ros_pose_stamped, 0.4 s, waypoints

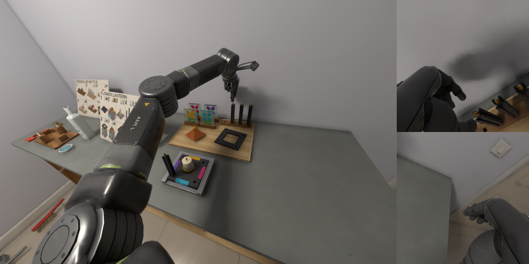R 418 -128 402, 0 0 -100, 100 0 0, 96, tips 15 -12 123, 21 106 124, 4 106 125, -13 107 122, -28 104 102. L 722 409 184, 0 0 -100, -93 -36 0, 20, tips 15 -22 125, 15 -72 126, 7 -43 74, -10 -40 66, -22 -39 60. Base. Head 44 31. Camera 145 63 492, 51 59 -62, 69 -72 -12
right_pose: {position: {x: 0.4178, y: -0.1280, z: 0.4020}, orientation: {x: 0.707, y: 0.707, z: 0.000, w: 0.001}}
right_gripper: {position: 0.0960}
right_thumb: {thumb_x: 0.0150, thumb_y: -0.0120, thumb_z: 0.1231}
right_index: {index_x: 0.0211, index_y: 0.1056, index_z: 0.1242}
right_middle: {middle_x: 0.0040, middle_y: 0.1063, middle_z: 0.1253}
right_ring: {ring_x: -0.0125, ring_y: 0.1067, ring_z: 0.1216}
right_little: {little_x: -0.0281, little_y: 0.1044, little_z: 0.1022}
left_pose: {position: {x: 0.7216, y: 0.4087, z: 0.1840}, orientation: {x: 0.826, y: -0.564, z: -0.001, w: 0.000}}
left_gripper: {position: 0.0204}
left_thumb: {thumb_x: 0.0150, thumb_y: -0.0221, thumb_z: 0.1246}
left_index: {index_x: 0.0149, index_y: -0.0717, index_z: 0.1257}
left_middle: {middle_x: 0.0066, middle_y: -0.0433, middle_z: 0.0741}
left_ring: {ring_x: -0.0098, ring_y: -0.0402, ring_z: 0.0659}
left_little: {little_x: -0.0216, little_y: -0.0388, little_z: 0.0599}
base: {forward: 0.0000, left: 0.0000, turn_left: 0.000}
head: {pan: 0.770, tilt: 0.549}

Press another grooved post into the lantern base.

right_pose: {position: {x: 0.4176, y: -0.1276, z: 0.4021}, orientation: {x: 0.707, y: 0.707, z: -0.001, w: 0.000}}
right_thumb: {thumb_x: 0.0149, thumb_y: -0.0120, thumb_z: 0.1231}
left_pose: {position: {x: 0.7202, y: 0.4093, z: 0.1793}, orientation: {x: 0.826, y: -0.564, z: -0.001, w: 0.000}}
left_gripper: {position: 0.0208}
left_thumb: {thumb_x: 0.0150, thumb_y: -0.0214, thumb_z: 0.1246}
left_index: {index_x: 0.0145, index_y: -0.0711, index_z: 0.1257}
left_middle: {middle_x: 0.0066, middle_y: -0.0434, middle_z: 0.0743}
left_ring: {ring_x: -0.0099, ring_y: -0.0402, ring_z: 0.0654}
left_little: {little_x: -0.0208, little_y: -0.0386, little_z: 0.0594}
base: {forward: 0.0001, left: -0.0002, turn_left: -0.001}
